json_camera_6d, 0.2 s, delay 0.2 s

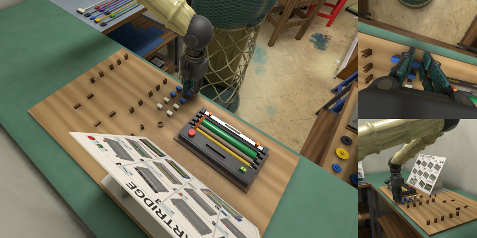R 49 -115 703, -1 53 85, 77 54 -33, 21. Camera 585, 1 -52 -85
{"arm": {"position": [0.049, -0.115, 0.703], "rotation": [0.633, -0.654, 0.414, 0.774, 0.541, -0.329], "gripper": 0.021}}

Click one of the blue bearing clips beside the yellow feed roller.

{"arm": {"position": [0.049, -0.119, 0.697], "rotation": [0.633, -0.653, 0.415, 0.774, 0.542, -0.328], "gripper": 0.000}}
